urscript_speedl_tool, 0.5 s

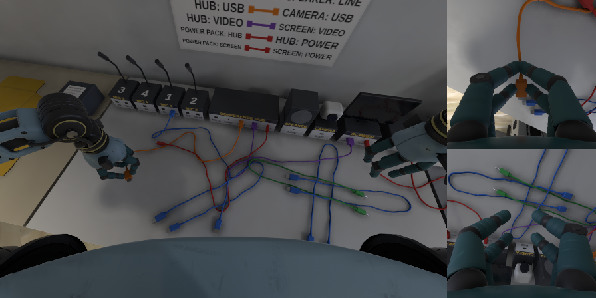R 370 378 172, 0 100 0, -100 0 0, 27, tips 19 -21 131, 19 21 131, -19 21 131, -19 -21 131. L -281 467 205, 0 100 0, 90 0 45, 0, tips 19 2 130, 19 -7 131, -19 -13 131, -19 13 131. Base. Head 0 60. Camera 568, 0 87 50, 100 0 0

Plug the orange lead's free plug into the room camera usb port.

speedl(in_tool([0.000, 0.004, -0.001, 0.00, 0.00, 0.00]), a=5) # right
rq_move(193) # right
set_thumb([0.000, 0.000, 0.000]) # right
set_index([0.000, 0.000, 0.000]) # right
set_middle([0.000, 0.000, 0.000]) # right
set_ring([0.000, 0.000, 0.000]) # right
speedl(in_tool([0.002, -0.003, 0.001, 0.00, 0.00, 0.00]), a=5) # left
rq_move(255) # left
set_thumb([0.000, 0.000, 0.000]) # left
set_index([0.000, 0.000, 0.000]) # left
set_middle([0.000, 0.000, 0.000]) # left
set_ring([0.000, 0.000, 0.000]) # left
set_base([-0.013, -0.030, -0.108])
set_head([0.00, 0.00])
